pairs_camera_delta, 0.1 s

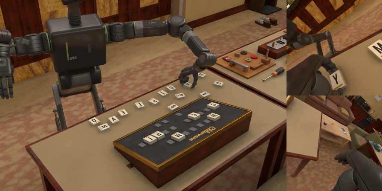R -569 -31 1457, 0 83 56, 22 54 -81, 96, tips 15 -12 123, 21 106 124, 4 106 125, -13 107 122, -28 104 102. L 249 -62 1865, 0 84 55, 78 35 -53, 41, tips 15 -18 124, 24 -74 125, 7 -74 125, -10 -40 63, -22 -40 57. Base. Camera 996, 0 -83 -55

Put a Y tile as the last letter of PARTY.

R: position x=+0 y=+0 z=+0 rotation rx=+0.1 ry=+0.0 rz=+0.0 | L: position x=+0 y=-2 z=-2 rotation rx=+0.0 ry=-0.2 rz=-0.1 grip=-15 thumb thumb_x=+2 thumb_y=-23 thumb_z=-5 index index_x=-1 index_y=+13 index_z=-2 middle middle_x=-1 middle_y=+12 middle_z=-3 ring ring_x=+0 ring_y=+0 ring_z=-2 little little_x=+1 little_y=-1 little_z=-2 | base forward=+0 left=+0 turn_left=+0.0
